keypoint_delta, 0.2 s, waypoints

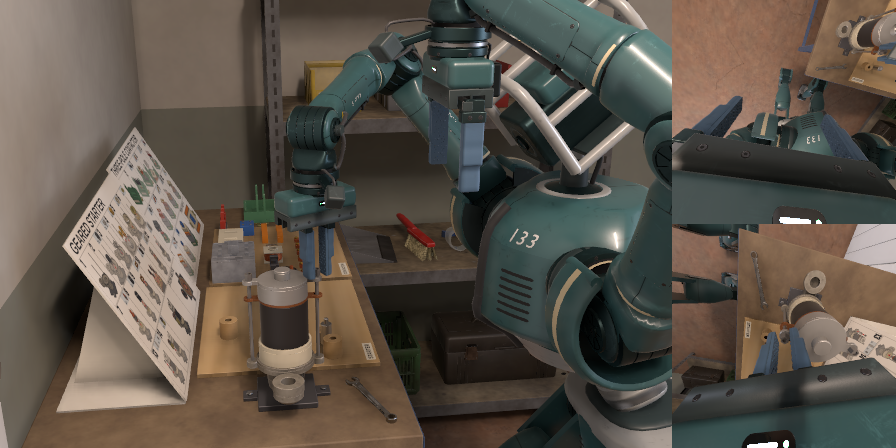R -32 417 1049, 1 100 1, -84 1 -54, 17. L 127 208 825, 0 100 0, -14 0 99, 110. Base. Camera 625, 0 32 95, 100 1 0

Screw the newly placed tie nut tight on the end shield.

R499500500474500515526500482 L499500501501500498501499498 B499500500
